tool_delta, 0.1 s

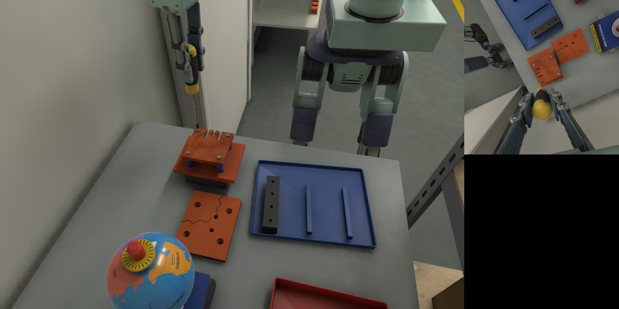R -89 320 514, -1 100 -1, -41 -1 -91, 32. Base. Camera 589, -2 75 66, 100 3 0

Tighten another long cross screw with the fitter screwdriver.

R500498500501500446491 B500500500
